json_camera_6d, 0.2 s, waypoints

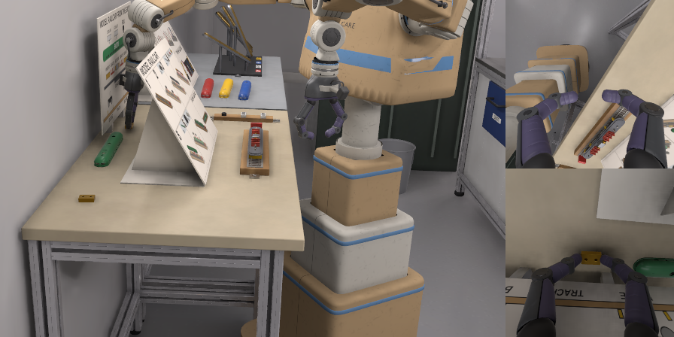R -350 -134 1869, -17 93 34, 2 34 -94, 28, tips 0 -20 146, 0 24 146. L 152 -68 1498, -4 94 34, -87 13 -48, 33, tips 0 25 130, 0 -24 131. Base. Camera 548, 4 -94 -34
{"right": {"position": [-0.350, -0.134, 1.869], "rotation": [0.986, 0.150, 0.079, 0.023, 0.344, -0.939], "gripper": 0.028, "thumb": [0.000, -0.020, 0.146], "index": [0.000, 0.024, 0.146]}, "left": {"position": [0.152, -0.068, 1.498], "rotation": [0.496, 0.313, -0.810, -0.868, 0.134, -0.479], "gripper": 0.033, "thumb": [0.000, 0.025, 0.130], "index": [0.000, -0.024, 0.131]}, "base": [0.000, 0.000, 0.000]}

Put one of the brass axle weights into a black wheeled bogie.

{"right": {"position": [-0.330, -0.150, 1.914], "rotation": [0.989, 0.131, 0.072, 0.023, 0.340, -0.940], "gripper": 0.013, "thumb": [0.000, -0.014, 0.144], "index": [0.000, 0.016, 0.144]}, "left": {"position": [0.152, -0.069, 1.498], "rotation": [0.496, 0.313, -0.810, -0.868, 0.134, -0.479], "gripper": 0.033, "thumb": [0.000, 0.025, 0.130], "index": [0.000, -0.025, 0.130]}, "base": [0.000, 0.000, 0.000]}
